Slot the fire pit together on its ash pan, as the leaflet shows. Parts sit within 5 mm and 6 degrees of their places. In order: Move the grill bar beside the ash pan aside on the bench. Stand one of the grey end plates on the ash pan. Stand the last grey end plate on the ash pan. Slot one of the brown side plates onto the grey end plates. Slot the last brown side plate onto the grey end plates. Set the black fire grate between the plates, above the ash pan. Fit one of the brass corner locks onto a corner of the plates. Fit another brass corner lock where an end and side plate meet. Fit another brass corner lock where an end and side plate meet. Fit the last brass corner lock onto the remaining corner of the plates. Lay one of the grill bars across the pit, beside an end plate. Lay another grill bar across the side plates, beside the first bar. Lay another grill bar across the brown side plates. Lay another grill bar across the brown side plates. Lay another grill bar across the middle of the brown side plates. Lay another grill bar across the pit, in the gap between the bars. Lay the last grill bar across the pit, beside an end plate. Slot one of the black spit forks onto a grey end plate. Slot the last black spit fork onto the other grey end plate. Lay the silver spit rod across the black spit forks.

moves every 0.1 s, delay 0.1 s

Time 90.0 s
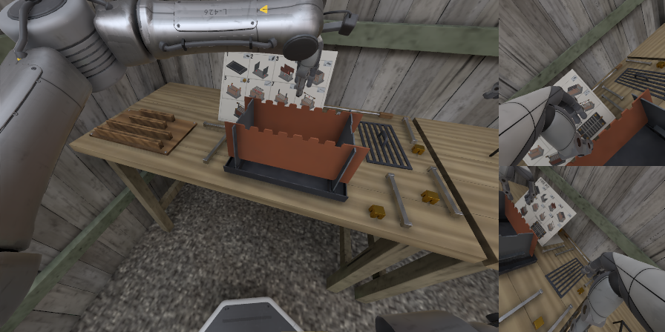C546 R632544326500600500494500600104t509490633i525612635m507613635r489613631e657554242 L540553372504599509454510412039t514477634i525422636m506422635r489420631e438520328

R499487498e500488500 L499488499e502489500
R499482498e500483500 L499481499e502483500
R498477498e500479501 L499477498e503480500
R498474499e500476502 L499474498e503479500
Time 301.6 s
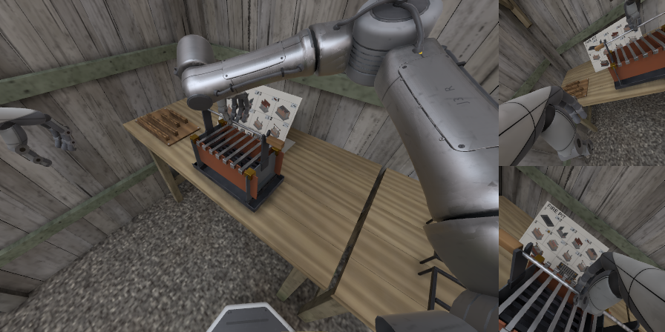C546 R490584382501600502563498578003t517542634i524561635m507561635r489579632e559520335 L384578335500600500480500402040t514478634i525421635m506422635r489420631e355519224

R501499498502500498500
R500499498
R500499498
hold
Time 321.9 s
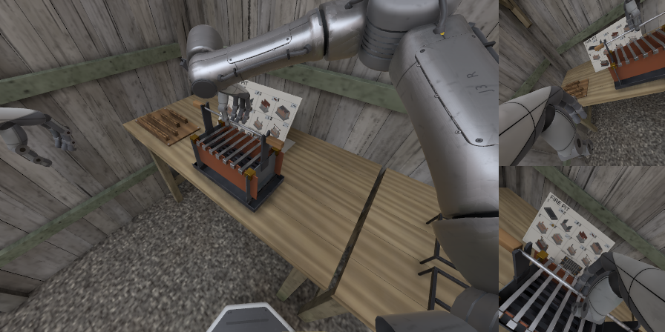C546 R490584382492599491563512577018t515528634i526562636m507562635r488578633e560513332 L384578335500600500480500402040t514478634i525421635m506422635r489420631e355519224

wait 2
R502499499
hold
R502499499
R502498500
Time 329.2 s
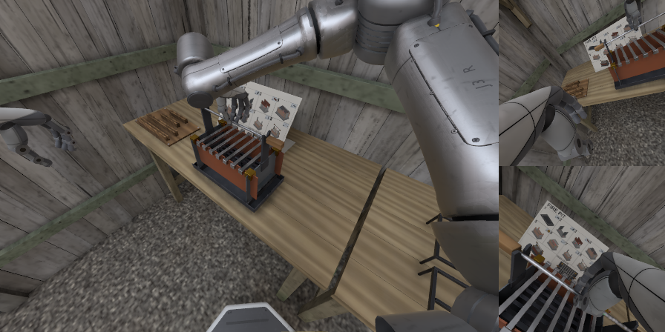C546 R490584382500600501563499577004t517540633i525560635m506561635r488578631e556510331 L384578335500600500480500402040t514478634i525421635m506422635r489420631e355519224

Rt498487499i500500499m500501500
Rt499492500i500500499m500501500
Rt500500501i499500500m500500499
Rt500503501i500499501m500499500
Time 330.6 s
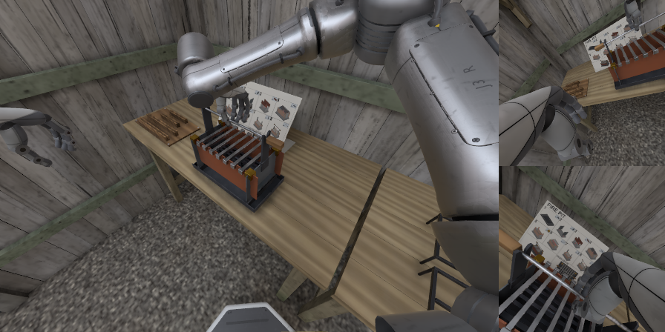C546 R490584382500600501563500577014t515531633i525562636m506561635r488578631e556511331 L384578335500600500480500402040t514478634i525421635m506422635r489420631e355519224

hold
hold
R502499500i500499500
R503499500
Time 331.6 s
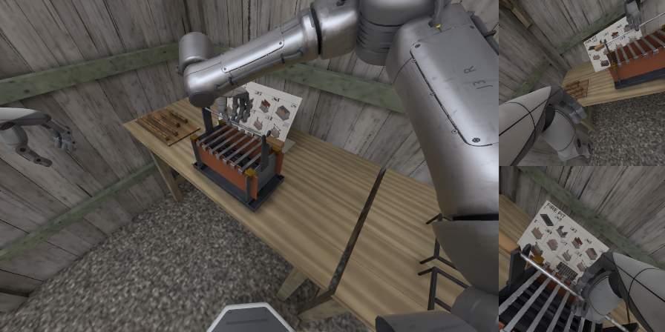C546 R491584382500600501563500577015t515529634i525560636m506561635r489579631e556511331 L384578335500600500480500402040t514478634i525421635m506422635r489420631e355519224

R502477499t499496500i500513500m500513500r500499500
R506465498t499491500i500512500m500512500r500507500
R512458496t498490500i500511500m500511500r500510500
R526463493t498490500i500511500m500511501r500511500
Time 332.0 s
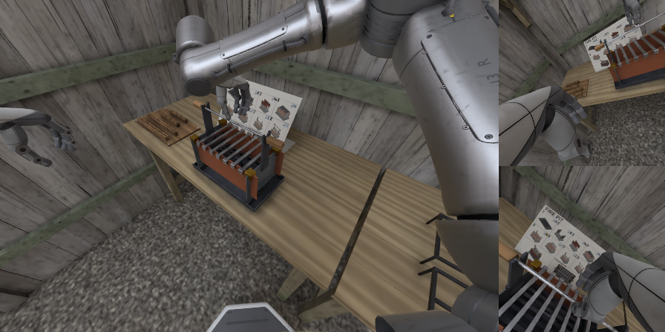C546 R492575382500600501563500577032t515527634i525575636m506575635r489575632e558507329 L384578335500600500480500402040t514478634i525421635m506422635r489420631e355519224

R540473491t498490500i500510500m500510500r500511500e534482489
R546482490i500507500m500507500r500507500
R544488489
R534493491
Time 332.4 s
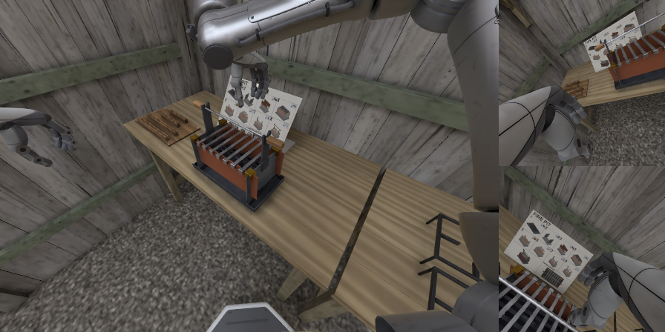C546 R506563379500600501563500577057t513515634i525587636m507588635r488589632e572499324 L384578335500600500480500402040t514478634i525421635m506422635r489420631e355519225

R524495494
R513497496
hold
hold
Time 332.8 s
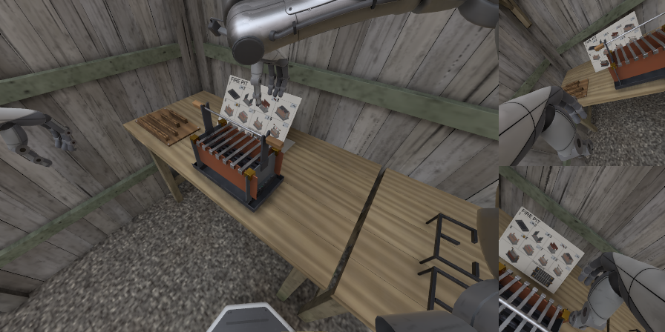C546 R516561377500600501563500577059t512514634i525589636m507589635r488589632e582498321 L384578335500600500480500402040t514478634i525421635m506422635r489420631e355519224

hold
hold
hold
hold
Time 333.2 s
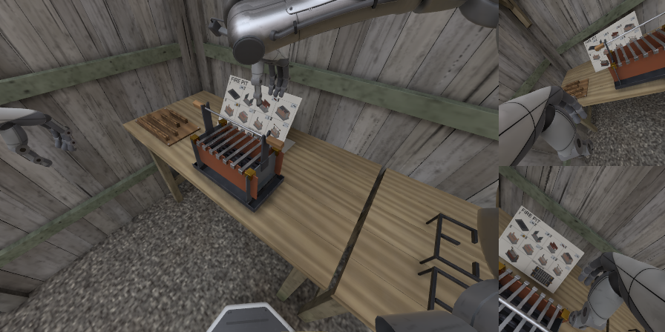C546 R516561376500600500563500577059t512514634i525589636m507589635r488589632e582498321 L384578335500600500480500402040t514478634i525421635m506422635r489420631e355519224

hold
hold
hold
hold
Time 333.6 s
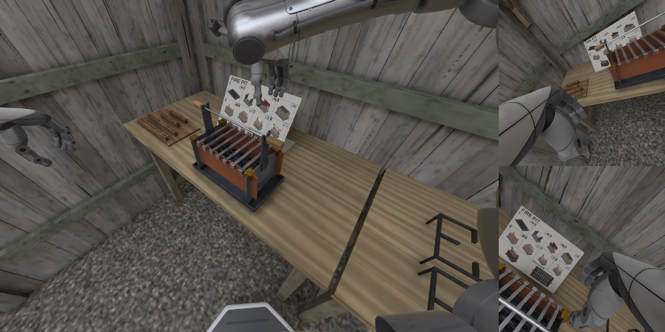C546 R516561376500600500563500577059t512514634i525589636m507589635r488589632e582498321 L384578335500600500480500402040t514478634i525421635m506422635r489420631e355519224

hold
hold
hold
hold
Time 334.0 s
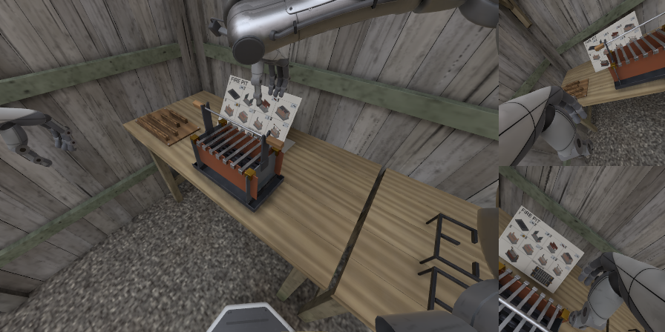C546 R516561376500600500563500577059t512514634i525589636m507589635r488589632e582498321 L384578335500600500480500402040t514478634i525421635m506422635r489420631e355519224

done
